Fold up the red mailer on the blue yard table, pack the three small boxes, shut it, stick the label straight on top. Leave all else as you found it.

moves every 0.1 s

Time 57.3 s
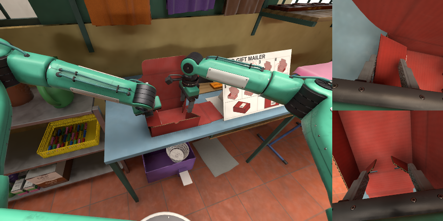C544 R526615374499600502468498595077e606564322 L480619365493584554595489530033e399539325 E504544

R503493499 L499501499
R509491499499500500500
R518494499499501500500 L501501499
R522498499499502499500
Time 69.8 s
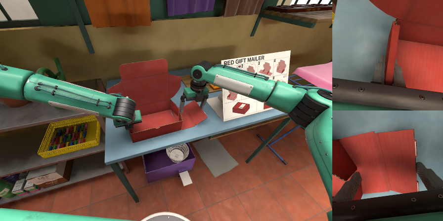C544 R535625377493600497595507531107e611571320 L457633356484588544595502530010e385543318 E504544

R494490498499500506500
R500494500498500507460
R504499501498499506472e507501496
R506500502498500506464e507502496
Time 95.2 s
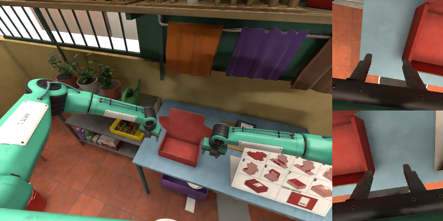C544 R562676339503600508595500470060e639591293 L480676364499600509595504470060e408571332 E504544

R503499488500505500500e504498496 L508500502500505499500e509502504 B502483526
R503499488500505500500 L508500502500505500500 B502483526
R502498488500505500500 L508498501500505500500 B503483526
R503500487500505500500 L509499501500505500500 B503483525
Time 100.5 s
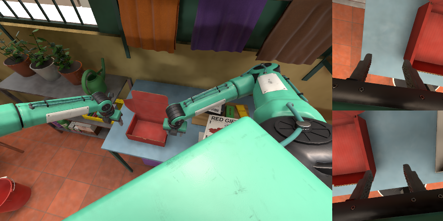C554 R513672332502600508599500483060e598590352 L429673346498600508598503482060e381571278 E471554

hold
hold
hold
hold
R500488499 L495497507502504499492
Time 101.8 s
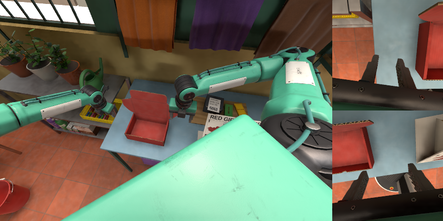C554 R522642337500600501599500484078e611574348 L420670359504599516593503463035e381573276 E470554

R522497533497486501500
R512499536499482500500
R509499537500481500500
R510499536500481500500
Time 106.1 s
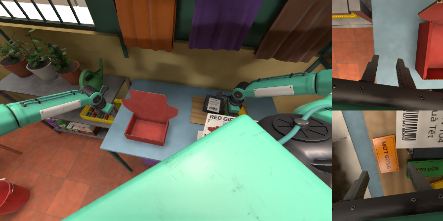C554 R597680367500600500517500599075e643561315 L420670359504599517593503463035e380573276 E470554

R504539496
R502538497
R500531498
R499523499
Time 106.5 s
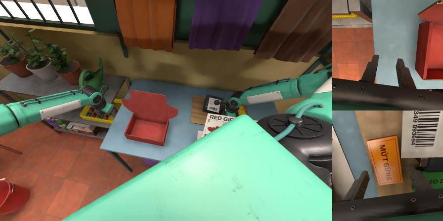C554 R597696366500600499516501599075e638567322 L420670358504599517593503463035e380573276 E470554

R500517498501499500483
R500508500
R500502501
hold
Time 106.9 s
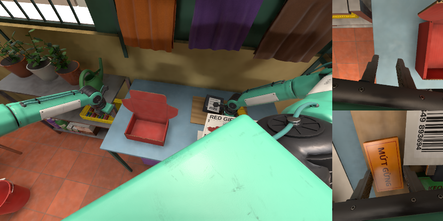C554 R597699366500600500516500599058e636569325 L420670358504599517593503463035e380573276 E470554

hold
R500498499500500500489
hold
hold
hold
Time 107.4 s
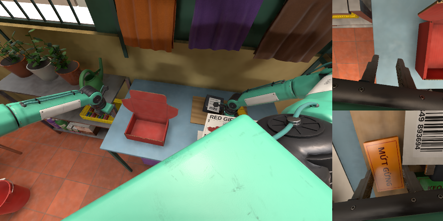C554 R597699367500600500516500599054e636569325 L420670358504599517593503463035e380573276 E470554

R499489498
R501479497500500500490
R506473493
R511471487
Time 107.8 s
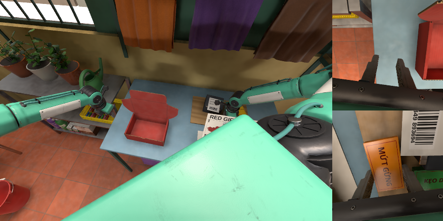C554 R599693365500600500516500599054e639565321 L420670358504599517593503463035e380573275 E470554

R509463489
R504455493500501500500e515483472 Le502503501
R491453501500504500500e511490478 Le503498503
R478455508500508500500
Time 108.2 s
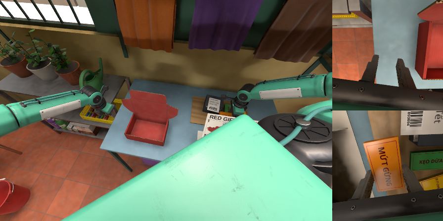C554 R600676364500600501518499598054e645558310 L419670359504599517593503463035e380573276 E470554

R467462513499511500500
R461468517500513500500
R457471518500514500500
R456471517500515500500
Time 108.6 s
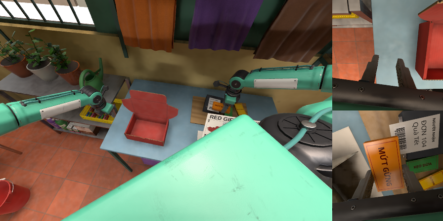C554 R585661370500600500535500593054e644560313 L420671359504599517593503463035e380572276 E470554

R454472513500516500500
R453473510500517500500
R453476505500518500500
R454479500500519500500
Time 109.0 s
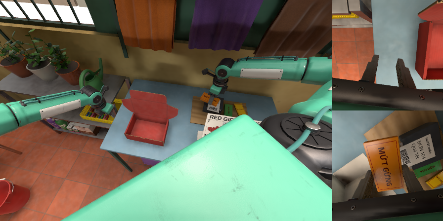C554 R566651375500600500557500582054e637563324 L420670358504599517593503463035e380572276 E470554

R456482494500519500500
R457484491500519500500
R458486488501519500500e479503525
R459488487501519500500
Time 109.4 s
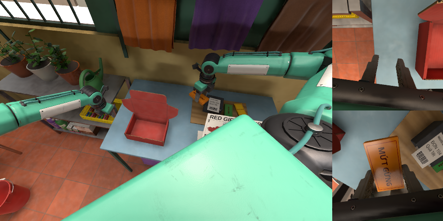C554 R548644372500600500578500563054e630566333 L420670358504599517593503463035e380572276 E470554

R461489484500519500500
R463491479499519500500
R466494474500519500500
R469496470500519500500
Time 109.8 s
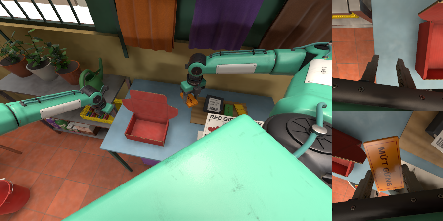C554 R532641364500600500592500539054e621567341 L420670358504599517593503463035e380572276 E470554

R471499466500519500500
R472501462500519500500
R473505459500519500500
R473508458500519500500e472510518
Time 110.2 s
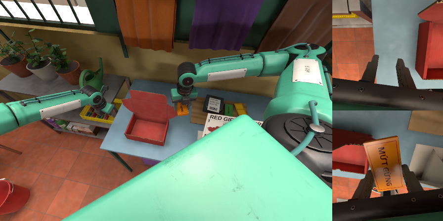C554 R521642349500600500599500513054e613571348 L420670358504599517593503463035e380572276 E470554

R469514462500518500500
R463518469501516500500
R458525480500513500500
R457529491500510500500
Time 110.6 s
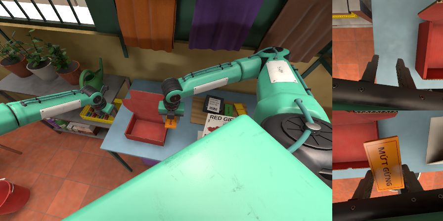C554 R506650336501600500599499489054e596579356 L420671358504599517593503463035e380572276 E470554

R457532501500507501500
R458532507501505501500e456521509
R459532510501503501500e457520506
R459531511501502500500e457519504
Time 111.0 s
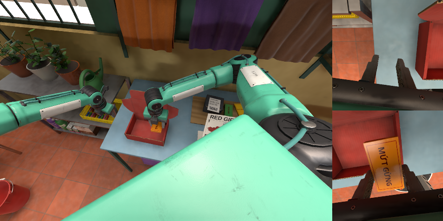C554 R489663338500600500598500481054e577589360 L420670358504599517593503463035e381572276 E470554

R458529514500502500500e457519501
R457525517500502501500e458515500
R459520520e461511499
R462515521501500501500
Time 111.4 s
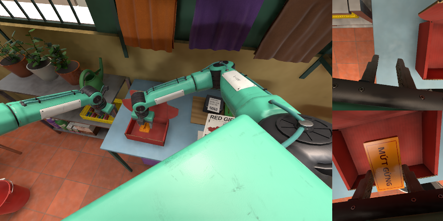C554 R471675345500600499598499479054e560596360 L420671358504599517593503463035e381572276 E470554

R471509518
R481505512
R491501507
R497499502
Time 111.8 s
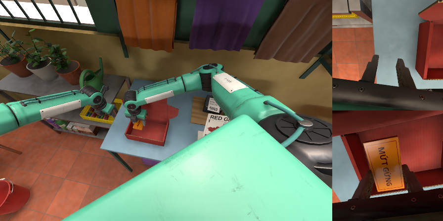C554 R462678350500600500598500479054e552598359 L420671358504599517593503463035e381572276 E470554

hold
hold
hold
hold
R501499500
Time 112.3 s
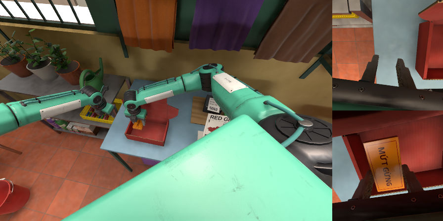C554 R462678350500600500598500479054e552598359 L420671358504599517593503463035e381572276 E470554

hold
hold
hold
R501506492
R501516487
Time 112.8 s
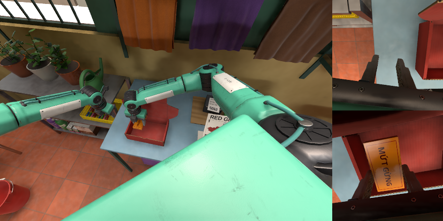C554 R462679350500600500598500479054e552598359 L420671358504599517593503463035e381572276 E470554

R501529489
R501538495e491517492
R501537498
R500529499
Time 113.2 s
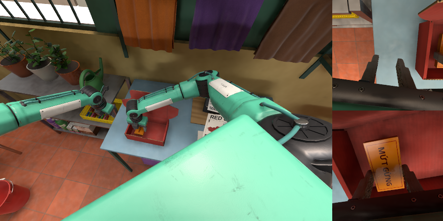C554 R462693347500600500598500479054e549605356 L420671358504599517593503463035e381572276 E470554

R501522499
R501517499500500500513
R500509499
hold
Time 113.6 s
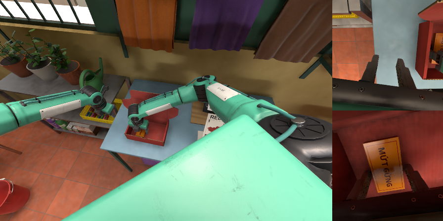C554 R462701347500600500598500479067e548609353 L420670358504599517593503463035e381572276 E470554

hold
R501497499
R501487499
R500475499
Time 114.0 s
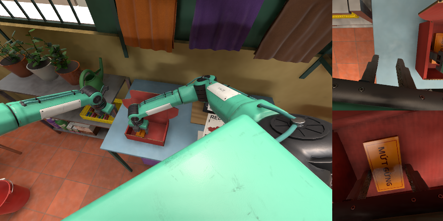C554 R462699347500600500598500479067e548608354 L420671358504599517593503463035e381572276 E470554

R500461499e503481510
R500452499e504476512
R500446500e505474512
R500445499e504476510
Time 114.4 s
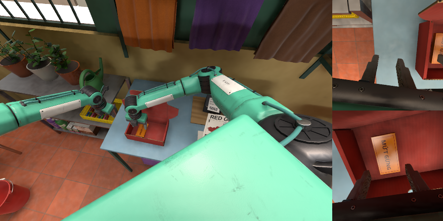C554 R462681347500600500598500479067e551599358 L420670358504599517593503463035e381572276 E470554

R500445499e503476509
R500446498e502477508
R502446498e504476508
R507448498500500500504e507476507
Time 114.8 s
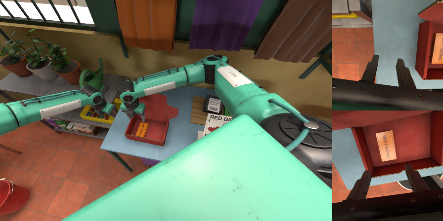C554 R462658347500600500598500479067e554588362 L420671358504599517593503463035e381572276 E470554

R519454495e519477506
R533464492500500499503
R544478489
R551490488500500500504
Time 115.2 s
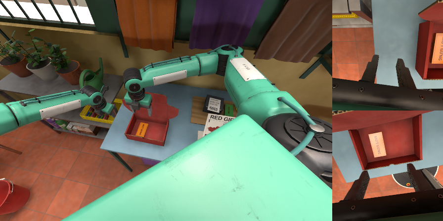C554 R474643344500600501598500479074e566580364 L420670358504599517593503463035e381572276 E470554

R553497489
R553498490
R553499494499500499500
R553499500499500499503e553488483
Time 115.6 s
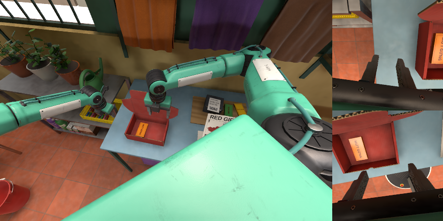C554 R496642341499600500598501479078e588579359 L420670358504599517593503463035e380572276 E470554

R552499507
R551499513
R548499520
R546499525
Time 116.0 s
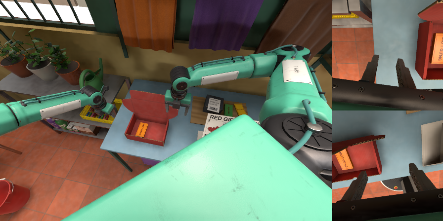C554 R518642347500600500598500479081e610573349 L420670358504599517593503463035e380572276 E470554

R544499528
R544499528
R545498526500499500500
R547499524
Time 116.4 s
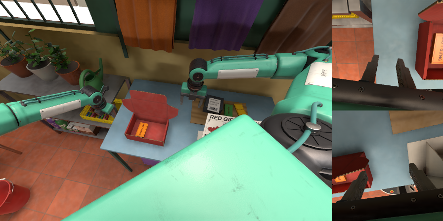C554 R536642360500600499598500480081e626568337 L420671358504599517593503463035e380572276 E470554

R548499521501498500500
R549499518501497500500
R550499515500497500500
R551499513500497499500
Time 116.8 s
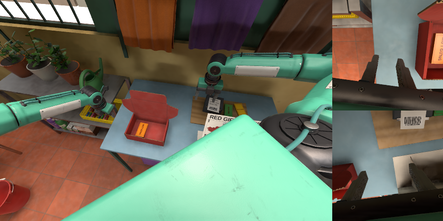C554 R557642368500600500599500483081e637563325 L420671358504599517593503463035e380572276 E470554

R551499512500496499500
R551499512500496500500
R552499512501496500500
R552499511501497500500e512494478
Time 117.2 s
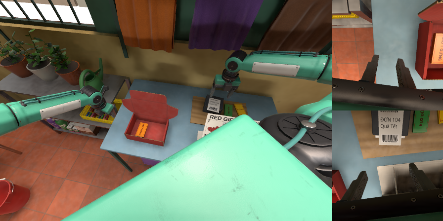C554 R579642374500600500599500489081e644558313 L420671358504599517593503463035e380572276 E470554

R551499511500497500500e510498481
R551498512500496500500
R552498512500496499500
R552499511501496499500
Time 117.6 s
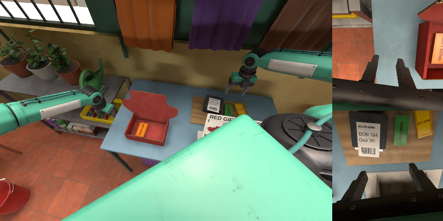C554 R600642380500600500600500495081e648557305 L420671358504599517593503463035e380572276 E470554

R551499511501496500500
R551499511500496500500
R551499511500496500500
R550501511500497499500
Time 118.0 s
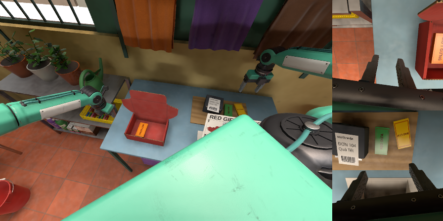C554 R622643386499600500600501501081e649555302 L419671358504599517593503463035e380572276 E470554

R542514509501497499500
R531529507
R517542504
R506548501 L499499499
